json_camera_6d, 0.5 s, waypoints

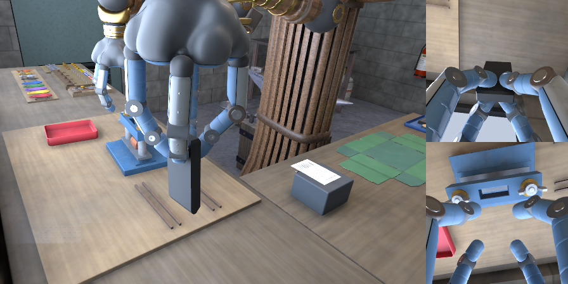R -267 -118 876, -7 89 45, -37 39 -84, 65, tips 0 -43 179, 42 0 178, 0 42 178, -42 0 178. L -36 2 381, -7 89 45, 100 6 3, 17, tips 0 19 178, 17 3 177, -4 -18 178, -19 -4 177. Base. Camera 1362, 7 -90 -44
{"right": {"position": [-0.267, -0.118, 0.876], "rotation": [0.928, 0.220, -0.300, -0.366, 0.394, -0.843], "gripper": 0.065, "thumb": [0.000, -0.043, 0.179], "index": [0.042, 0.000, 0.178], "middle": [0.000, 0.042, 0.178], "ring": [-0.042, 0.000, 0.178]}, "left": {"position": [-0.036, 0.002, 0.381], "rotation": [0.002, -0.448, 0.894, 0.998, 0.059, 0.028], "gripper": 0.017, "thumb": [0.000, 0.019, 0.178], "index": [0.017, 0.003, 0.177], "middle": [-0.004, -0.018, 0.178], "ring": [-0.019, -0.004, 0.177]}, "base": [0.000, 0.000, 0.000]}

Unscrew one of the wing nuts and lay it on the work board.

{"right": {"position": [-0.267, -0.120, 0.877], "rotation": [0.928, 0.221, -0.300, -0.366, 0.392, -0.844], "gripper": 0.065, "thumb": [0.000, -0.043, 0.179], "index": [0.043, 0.000, 0.178], "middle": [0.000, 0.043, 0.179], "ring": [-0.042, 0.000, 0.178]}, "left": {"position": [-0.035, -0.003, 0.382], "rotation": [0.002, -0.447, 0.895, 0.998, 0.062, 0.028], "gripper": 0.002, "thumb": [-0.003, 0.002, 0.168], "index": [0.002, -0.011, 0.168], "middle": [0.010, 0.001, 0.167], "ring": [-0.003, 0.011, 0.167]}, "base": [0.037, 0.000, 0.154]}
